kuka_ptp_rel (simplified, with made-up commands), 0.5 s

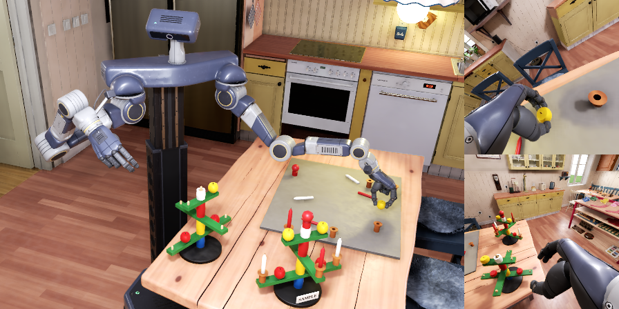R joints 74 78 -44 96 98 -90 32, 460 -301 363, 0 58 -82, 100 0 0, 46, tips 15 16 125, 23 77 126, 6 78 126, -10 40 66, -21 39 59. L joints 37 58 9 41 -11 -61 13, 584 631 62, 7 -5 -100, -59 -81 0, 25, tips 15 -27 124, 24 -67 126, 6 -67 125, -10 -40 58, -21 -40 52. Torso joints 692. Base. Camera 1725 -595 1063, -79 40 -46, 43 90 4

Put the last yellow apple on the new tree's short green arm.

R: PTP_REL {A1 -0.01, A2 0.02, A3 0.00, A4 0.06, A5 0.00, A6 0.01, A7 0.07}
R: GRIP(46.2)
L: PTP_REL {A1 -8.12, A2 -1.21, A3 -1.69, A4 14.35, A5 3.21, A6 -12.81, A7 -3.67}
L: GRIP(10.2)
L: SET_ring({ring_x -0.3, ring_y -2.0, ring_z -1.6})
